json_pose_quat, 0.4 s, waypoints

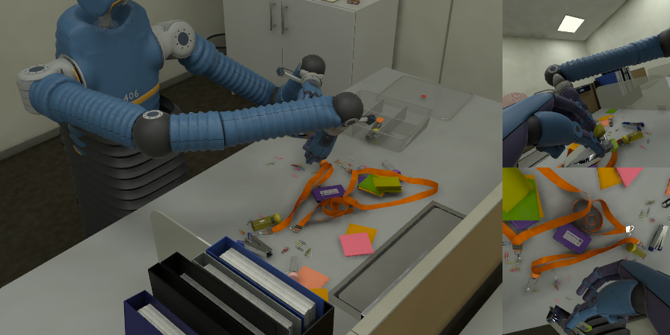R 701 238 164, -78 47 -42, 10 -57 -82, 39, tips 15 16 144, 24 69 142, 7 69 142, -9 32 69. L 626 247 182, 17 -70 -70, -77 35 -54, 17, tips 14 -26 144, 24 -59 142, 6 -57 141, -9 -36 58. Camera 1583 -857 1032, -60 57 -56, 71 70 -5
{"right": {"position": [0.701, 0.238, 0.164], "rotation": [0.399, -0.808, -0.239, 0.362], "gripper": 0.039, "thumb": [0.015, 0.016, 0.144], "index": [0.024, 0.069, 0.142], "middle": [0.007, 0.069, 0.142], "ring": [-0.009, 0.032, 0.069]}, "left": {"position": [0.626, 0.247, 0.182], "rotation": [0.095, 0.425, -0.817, 0.378], "gripper": 0.017, "thumb": [0.014, -0.026, 0.144], "index": [0.024, -0.059, 0.142], "middle": [0.006, -0.057, 0.141], "ring": [-0.009, -0.036, 0.058]}}

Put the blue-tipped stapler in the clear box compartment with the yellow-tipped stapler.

{"right": {"position": [0.735, 0.134, 0.146], "rotation": [0.313, -0.882, -0.192, 0.297], "gripper": 0.040, "thumb": [0.015, 0.014, 0.144], "ring": [-0.009, 0.031, 0.070]}, "left": {"position": [0.631, 0.330, 0.186], "rotation": [0.070, 0.513, -0.780, 0.352], "gripper": 0.002, "thumb": [0.016, -0.039, 0.144], "index": [0.023, -0.050, 0.139], "middle": [0.006, -0.052, 0.139]}}
